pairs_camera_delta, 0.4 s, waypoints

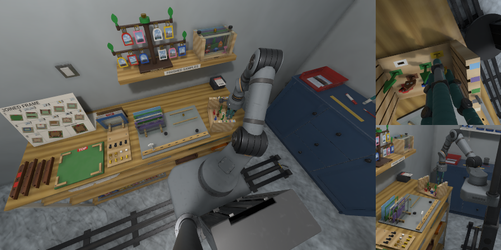R 304 -60 931, 2 55 84, 54 70 -47, 22. Camera 863, 0 -54 -84

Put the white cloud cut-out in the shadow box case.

position x=-28 y=-37 z=-58 rotation rx=+0.2 ry=-2.9 rz=-4.5 grip=+6
